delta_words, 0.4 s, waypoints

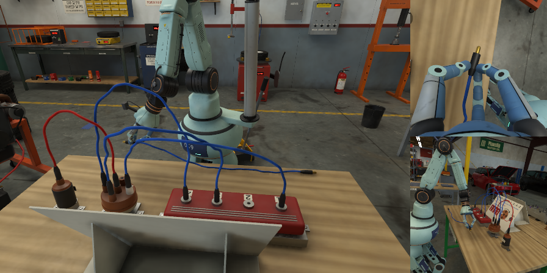R -273 432 850, -52 85 5, 40 20 89, 8, tips 0 -25 146, 5 -1 147, -5 1 147. Base. Camera 555, 0 44 90, 100 1 0

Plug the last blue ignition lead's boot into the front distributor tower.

R up 37 near 54 tipnear 29 cw 11 tipright 11 open 12t500517492i474489480m525487480 B500500500
